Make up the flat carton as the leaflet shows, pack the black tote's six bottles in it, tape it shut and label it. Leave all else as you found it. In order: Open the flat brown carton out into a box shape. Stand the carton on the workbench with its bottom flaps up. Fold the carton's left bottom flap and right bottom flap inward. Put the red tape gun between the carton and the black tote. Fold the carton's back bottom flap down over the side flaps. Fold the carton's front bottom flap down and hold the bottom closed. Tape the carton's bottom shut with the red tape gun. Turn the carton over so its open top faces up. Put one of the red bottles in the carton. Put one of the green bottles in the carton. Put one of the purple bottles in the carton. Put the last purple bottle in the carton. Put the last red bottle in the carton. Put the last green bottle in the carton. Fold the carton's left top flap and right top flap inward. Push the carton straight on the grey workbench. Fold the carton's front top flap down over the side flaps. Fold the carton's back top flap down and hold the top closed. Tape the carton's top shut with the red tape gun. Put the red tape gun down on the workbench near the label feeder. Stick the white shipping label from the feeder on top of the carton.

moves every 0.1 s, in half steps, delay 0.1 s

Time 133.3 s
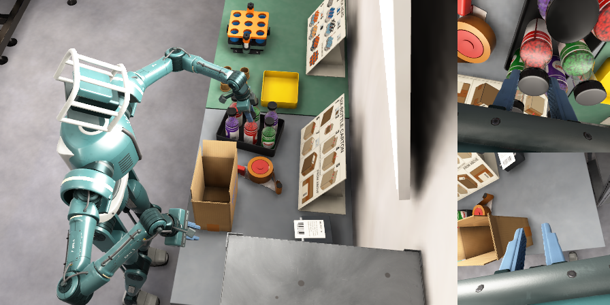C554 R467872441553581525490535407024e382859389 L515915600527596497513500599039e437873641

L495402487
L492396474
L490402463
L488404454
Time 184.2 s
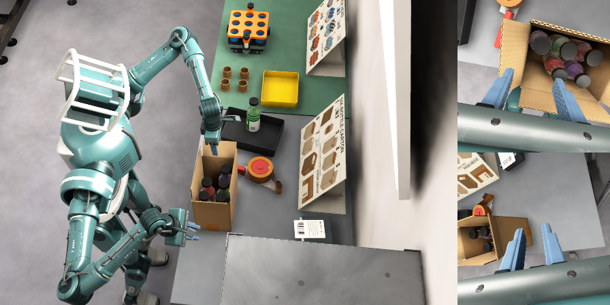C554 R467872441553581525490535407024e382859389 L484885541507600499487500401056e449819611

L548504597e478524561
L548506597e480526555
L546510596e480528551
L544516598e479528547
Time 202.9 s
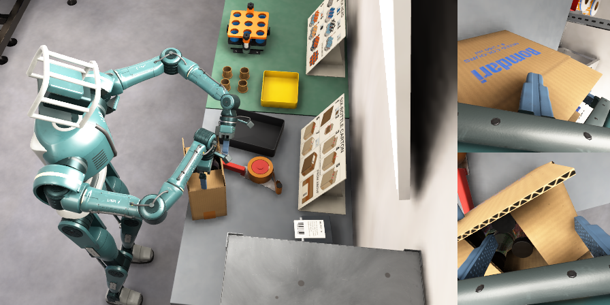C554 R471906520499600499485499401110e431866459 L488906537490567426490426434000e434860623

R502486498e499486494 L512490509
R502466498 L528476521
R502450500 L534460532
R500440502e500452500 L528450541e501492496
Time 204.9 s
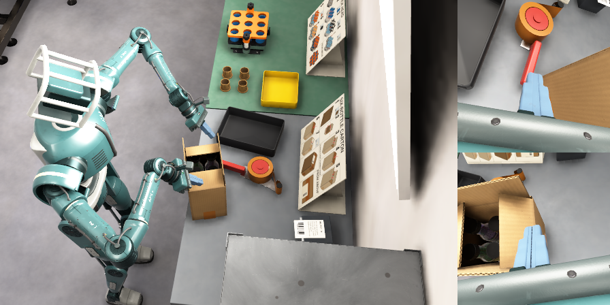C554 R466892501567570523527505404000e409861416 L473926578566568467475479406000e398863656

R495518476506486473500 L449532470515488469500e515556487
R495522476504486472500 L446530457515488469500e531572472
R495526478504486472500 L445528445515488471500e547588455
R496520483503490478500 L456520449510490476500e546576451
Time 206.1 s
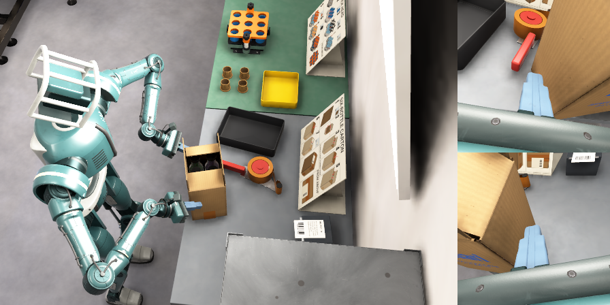C554 R465924494580548536541500409000e390884407 L456935564586549485483500401000e409886644

R500564500
R498538500
hold
R500502500500498500500
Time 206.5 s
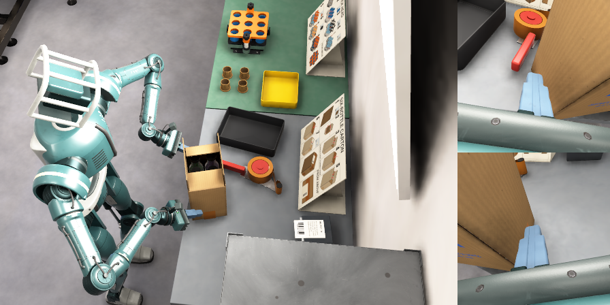C554 R465933494580548536541500409000e389889409 L456935564586549485483500401000e409886644

hold
hold
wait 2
L502500500
hold
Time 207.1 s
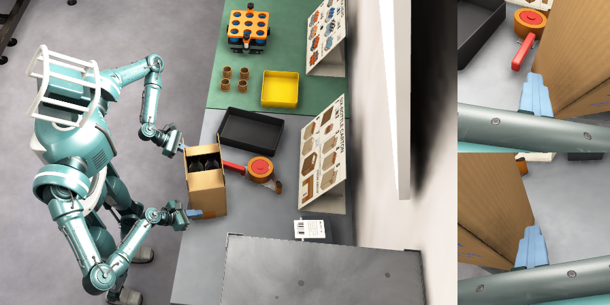C554 R465933494579548537542500409000e389889409 L456935564586549485483500401000e409886644

L502502500
hold
hold
R522512513 L523514491
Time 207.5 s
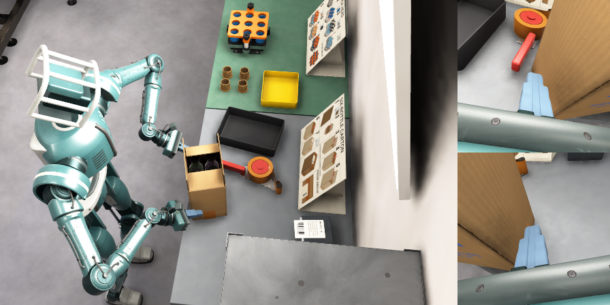C554 R465933494579548537542500409000e389889409 L457935564586549485483500401000e409886644

R541524528 L543526483
R542526530 L545528481
R533520526 L536522484
R517512524 L520514482
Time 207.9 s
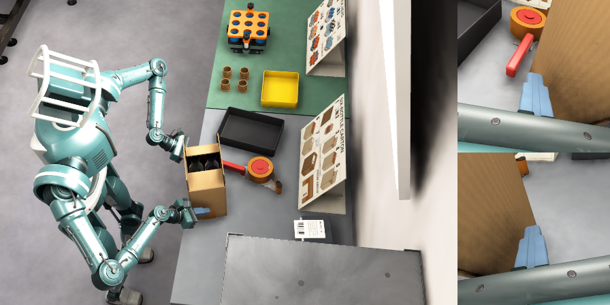C554 R473938500579548537542500409000e395893415 L465941560586549485483500401000e413889639

R505506522e518506518 L511506480
R501502521 L509502479
R498500518500502500500 L509500479500502500500e516502483
R498500510500504500500 L512500472500508500500e518498484
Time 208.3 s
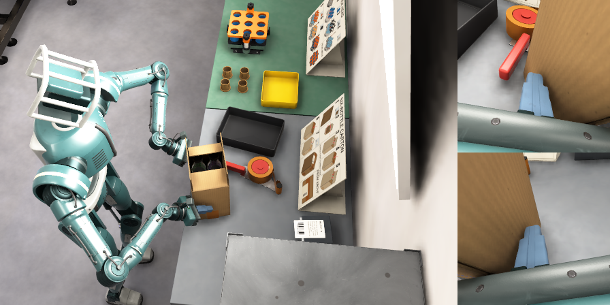C554 R474939502580548535540500408000e398894418 L467941558587548486484500401000e415890636

R498500500500504500500 L520500464500512500500
R499500494502506500500 L524500458500514502500
R498500491502506502500 L522500458500514502500
R498500491502506502500 L522500458498514502500
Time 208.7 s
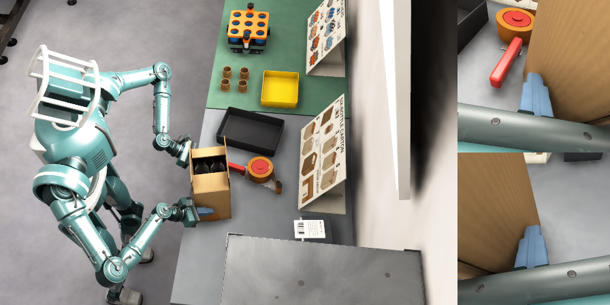C554 R475939498583548529533499406000e396895417 L472941554586548481478501402000e418890634

R498500491502506500500 L522500458498516502500
R497500493502506500500 L522500458500516502500
R500500492502506502500 L520500457500516502500
R500500492502506502500 L520500455498516502500
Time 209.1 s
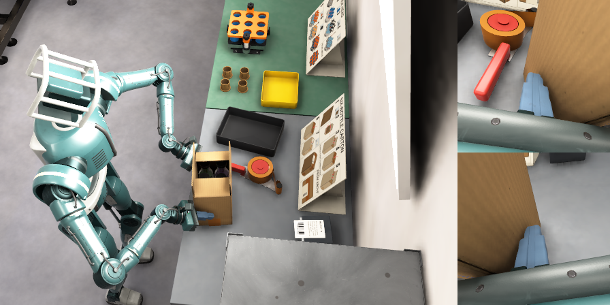C554 R476939492585548522526499403000e395895416 L477941549584548474470501404000e420889632

R500500492502506500500 L518500455498516502500
R499500494502506500500 L518500457500516502500e521492478
R499500494502506502500 L515500460500514502500e520490482
R498500489 L509502479
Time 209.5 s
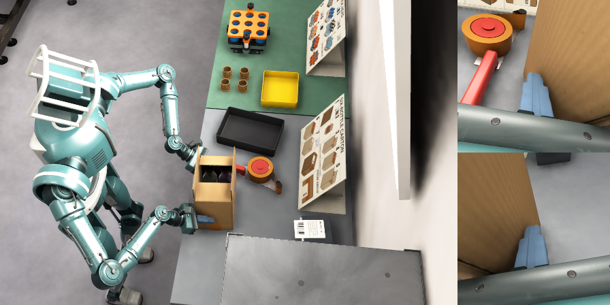C554 R477939488586548516518499402000e393896415 L482941544582548468464501407000e423888630

R495498485e493486486 L500500500498508502500
R491492477e488480479 L496494518
R486482470e483476476 L492482527
R474460472500500500500e476468470 L478460532
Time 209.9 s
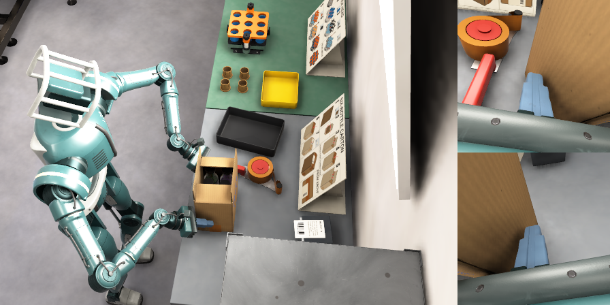C554 R475937483586549517519500402000e390892411 L482940546581548465461500408000e421885633

R464438476 L466438531
R463438481 L467438527
R472454488 L475454519
R488476491 L488476510
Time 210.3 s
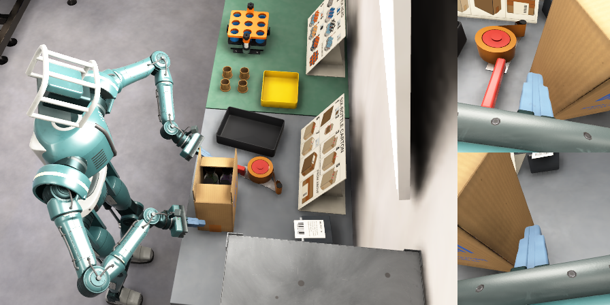C554 R467925479586548517519500402000e385885405 L475928552580548465460500408000e416878641

R497492497
hold
hold
R498494473501502506540 L511484498495502513500
R496488446501502515540 L520466494488502528500e511450505
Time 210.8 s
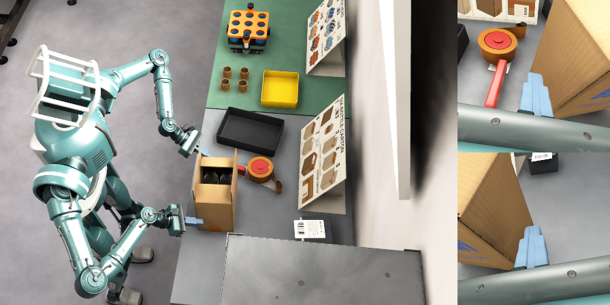C554 R467924476585550516519500402003e383883403 L476925552578551464460497408000e416876642

R495482431500502518540 L526454492484504535500e513432505
R494478427500502520540 L527448490481506541500e512428501
R498468434501504525540 L526446492479504540500e508434502
R503456449500506529540 L526448492479504540500
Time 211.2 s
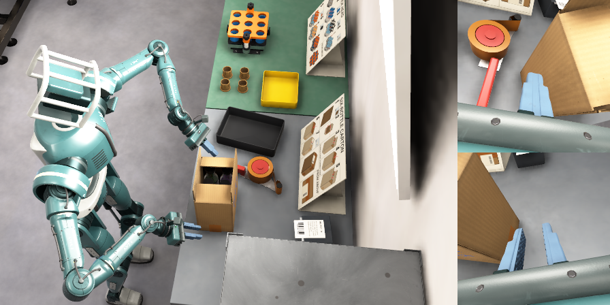C554 R465920463578561515517503401035e375871397 L481916551563563455461476411000e418862643

R506448462499506531540 L526448492481504539500
R511444480499506531540 L527444490481504539500
R517440506501506533540e556468517 L527442488478504542500e516506483
R521434527500506535540 L530436486475504546500
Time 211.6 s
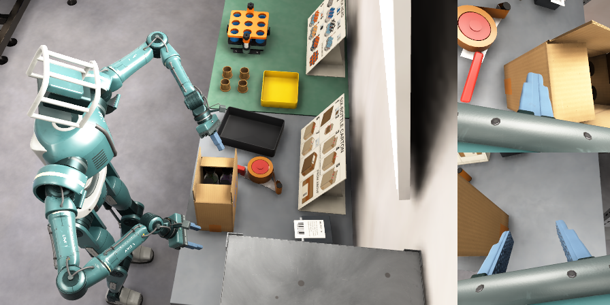C554 R467908456564576512511506401071e381864398 L487903549543571444469453417000e421855640

R524434548499508533535 L529436488475506548500e534522467
R524436567497508532500 L532426487475506548500
R523442579497508532500 L525440489478506542500
R524448585497508530500 L518454492485504529500
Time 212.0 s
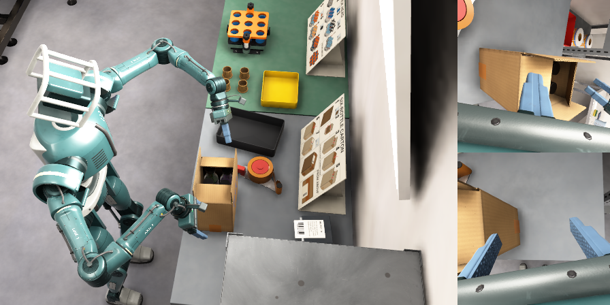C554 R473892471540591508503507400110e403856410 L494887546512568428489429431000e429858632

R523458589496506528500 L511476496493500515500
R521464597496506526500
R518474600496508526500e570464608 L500500500
R517482600496508526500 L500502500500500500500
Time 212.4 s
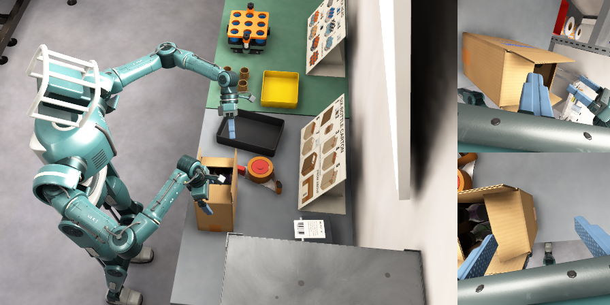C554 R477885488523597505498505400110e421849432 L496884545507566426494426433000e431858629

R515492600495506523500 L500500500
R511502597495506521500
R507508579496506518500
R504508556497504514500
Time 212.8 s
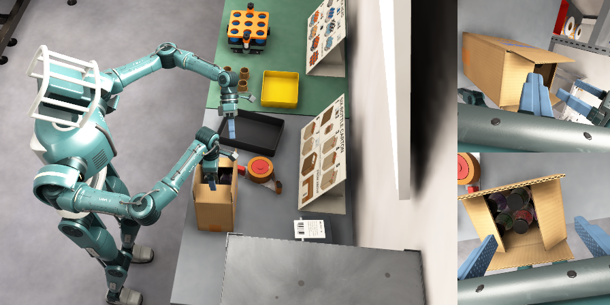C554 R480884510505600501492501400110e430847456 L496884545507566426494426433000e431858629

R502504527
R502502509
hold
R500500500502500500500
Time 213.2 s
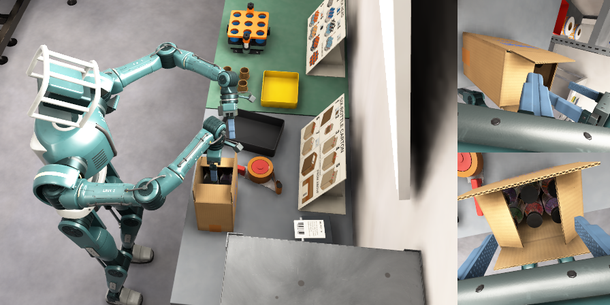C554 R480885515500600499491499400110e430847462 L496884545507566426494426433000e431858629

hold
R500502500 L502500498
R488514499 L517502481499496496500
R474528498 L533504462499492494500
